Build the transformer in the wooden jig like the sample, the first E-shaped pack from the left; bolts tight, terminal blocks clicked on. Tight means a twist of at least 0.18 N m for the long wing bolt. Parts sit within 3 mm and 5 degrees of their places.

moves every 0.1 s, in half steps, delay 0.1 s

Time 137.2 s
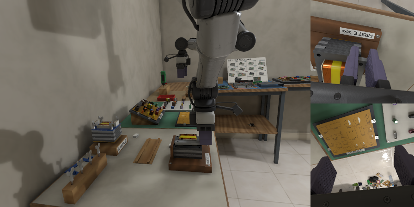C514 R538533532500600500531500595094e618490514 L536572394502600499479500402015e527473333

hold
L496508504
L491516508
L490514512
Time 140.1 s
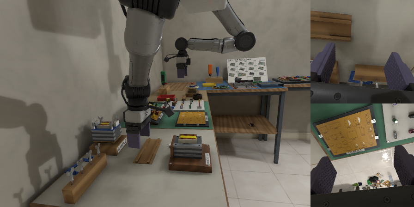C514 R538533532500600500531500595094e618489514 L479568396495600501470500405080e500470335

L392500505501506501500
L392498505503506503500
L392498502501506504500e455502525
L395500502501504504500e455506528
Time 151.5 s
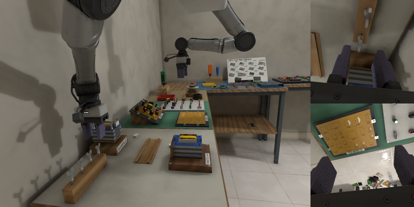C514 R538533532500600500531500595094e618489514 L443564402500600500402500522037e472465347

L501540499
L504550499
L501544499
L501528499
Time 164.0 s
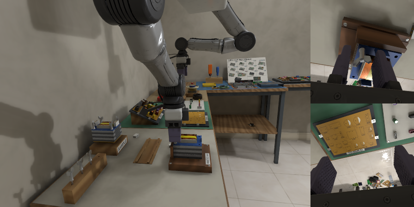C514 R538533532500600500531500595094e618490514 L512570401501600500504500600036e492473340

L500500500500374500500e542504486
L500500500501374501500
L500500500500374500500
L501500501500372500500
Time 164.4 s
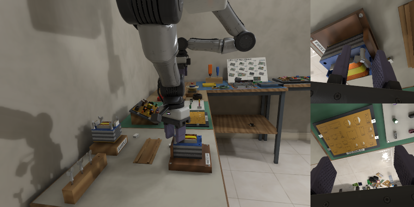C514 R538533532500600500531500595094e618490514 L512570401501600500432500574036e501474337

L500500500500374500500
L500500500500374500500
L500500500500374500500
L501500501500374500500
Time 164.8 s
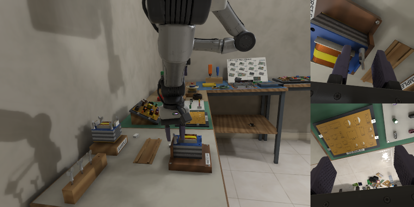C514 R538533532500600500531500595094e618490514 L512570401500600500400500493036e512475335

L500500500499374501500e562506502
L500500500499374501500
L500500500500374500500
L501500501500374500500
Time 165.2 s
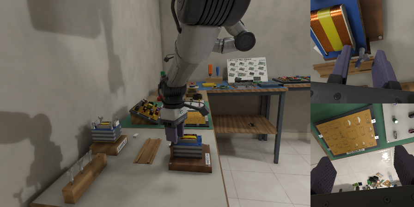C514 R538533532500600500531500595094e618489514 L512570401500600500453500412036e525476336

L500500500500374500500
L500500500500374500500e592512532
L500500500500374500500
L500500500499374501500
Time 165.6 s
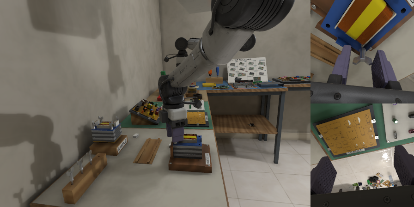C514 R538533532500600500531500595094e618489514 L512570401501600500540500408036e544479341

L501500501499374501474e606516570
L501500501499376501500
L499500501500392500500
L499500501500474500500e519504521
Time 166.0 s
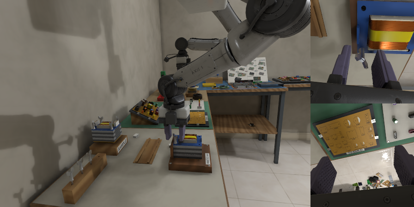C514 R538533532500600500531500595094e618490514 L512570401500600500597500474036e565482355

L499500501500566500500
L496500496500618503500e404484412
L499500499501628501500
L500500500500630500500
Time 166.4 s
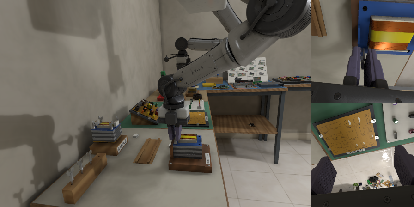C514 R538533532500600500531500595094e618490514 L512570401500600500589500455011e560481351

L500500500500630500497e389484445
L500500500500630500500
L500500500500628500509
L500500500499628499500
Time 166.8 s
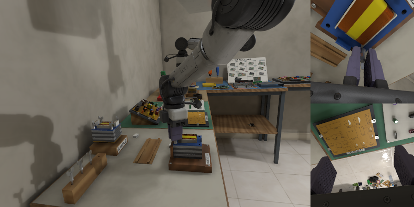C514 R538533532500600500531500595094e618489514 L512570401500600500520500402010e539478339

L500500500499628499500
L500498500501628499500
L500498500501628499500
L500500500500626500500
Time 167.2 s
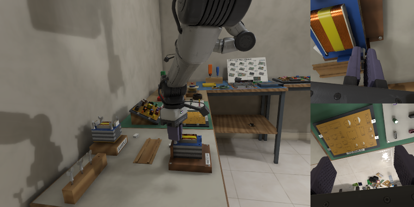C514 R538533532500600500531500595094e618489514 L512570401500600500435500424010e522476336

L500500500500626500500
L500500500500626500500
L500500500500626500500
L500500500500626500500e442494511
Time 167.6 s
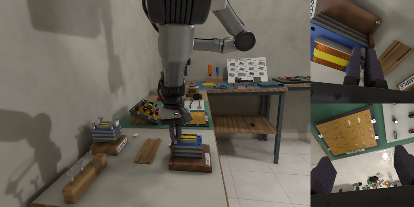C514 R538533532500600500531500595094e618489514 L512570401500600500400500503010e509475336

L500500500500626500500
L500500500500626500500
L500500500500626500500
L500500500500626500500
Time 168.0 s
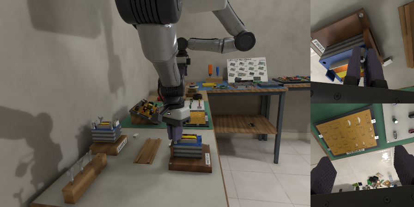C514 R538533532500600500531500595094e618489514 L512570401500600500440500580010e498473338

L500500500500626500500
L500500500500626500500
L500500500500626500500
L500500500500626500500
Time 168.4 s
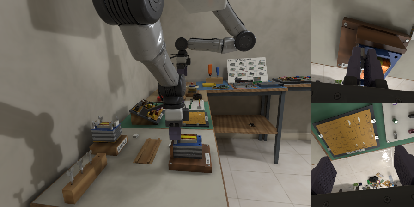C514 R538533532500600500531500595094e618489514 L512570401500600500525500597010e489473342

L500498500500628500500
L500498500500628500500e445496535
L500500500500618500500
L500500500501576499500
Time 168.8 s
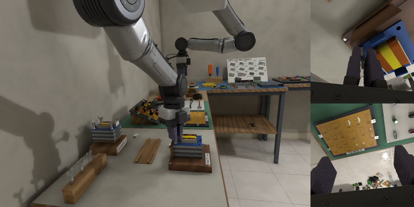C514 R538533532500600500531500595094e618489514 L512570401500600500591500540010e479472347

hold
L500500500500504500500
hold
hold
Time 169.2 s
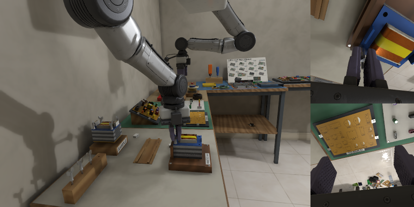C514 R538533532500600500531500595094e618490514 L512570401500600500600500508010e475471350

L500500500500450500526
L500500500500400500500
L501500499500374500500
L500500500500374500500
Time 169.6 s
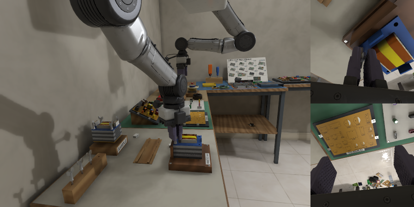C514 R538533532500600500531500595094e618490514 L512570401500600500587500550013e479472347

L499500501500374500500
L500500500500374500500
L500500500500374500500
L500500500500374500500
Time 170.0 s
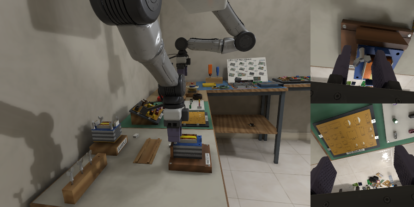C514 R538533532500600500531500595094e618490514 L512570401500600500526500597036e489473341

L500500500500374500500
L500500500499374501500
L500500500499374501500
L501500501500374500500e543504490
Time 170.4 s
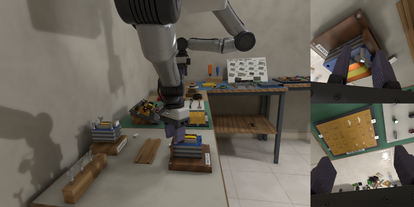C514 R538533532500600500531500595094e618490514 L512570401500600500432500573036e499474338

L500500500500374500500
L500500500500374500500
L500500500500374500500
L500500500500374500500
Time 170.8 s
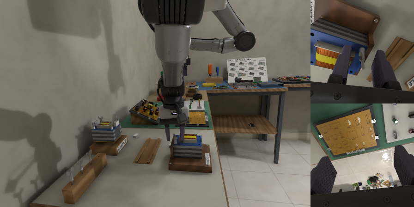C514 R538533532500600500531500595094e618489514 L512570401501600500400501504036e509475336

L500500500499374501500
L501500501499374501500
L501500501500374500500e566508504
L500500500500374500500
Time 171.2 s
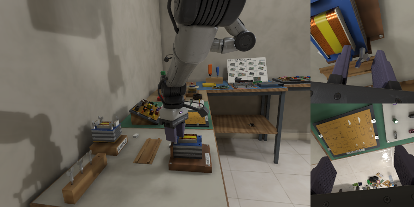C514 R538533532500600500531500595094e618489514 L512570401500600500444500417036e522476336

L499500499499374501500
L501500501499374501500
L501500501501374501500
L500500500501374501500e598512540
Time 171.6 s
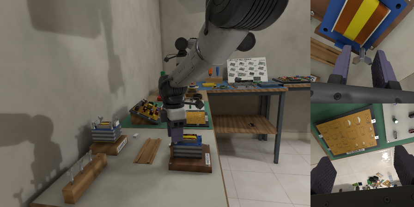C514 R538533532500600500531500595094e618489514 L512570401501600500519500402036e538478339

L500500500500374500500
L499500501499374501464
L500500503499376501500e603516584
L503500500500392500500
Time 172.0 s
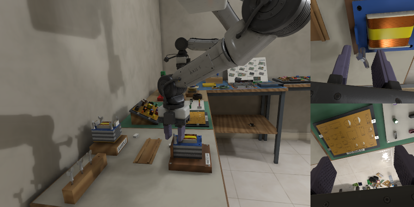C514 R538533532500600500531500595094e618490514 L512570401500600500593500464036e559481350

L500500500500474500500
L497500500500566500500e448492450
L496500498499618501500
L499500499500628500500e390484417
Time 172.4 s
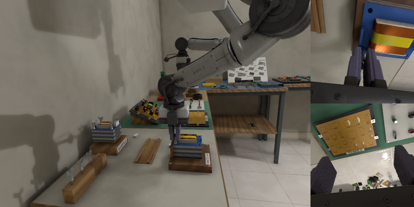C514 R538533532500600500531500595094e618489514 L512570402501600500594500465008e565482355

L499500499500630500500
L499500499500630500500
L499500499500630500500
L497500500500630500500
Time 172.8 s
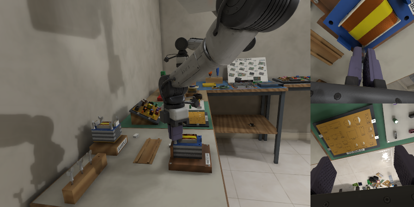C514 R538533532500600500531500595094e618490514 L512570401500600500532500405007e544479341

L497500500500630500500e402486477
L497500500501628501500
L497500500500628500500
L499500501500630500500
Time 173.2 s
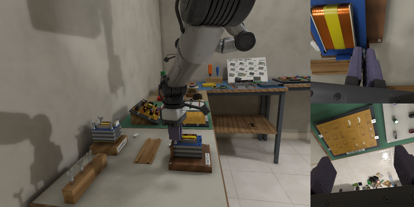C514 R538533532500600500531500595094e618489514 L512570401500600500446500416007e525476336

L499500501500630500500
L499500501500630500500
L499500501500628500500
L500500503501630499500
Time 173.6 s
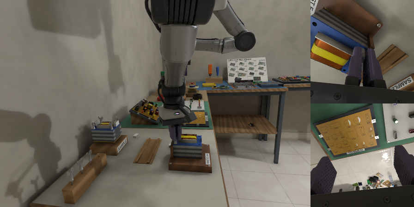C514 R538533532500600500531500595094e618489514 L512570401500600500402500479007e512475336

L500500503501630499500
L500500503500630500500
L501500501500628500500
L501500501501628499500
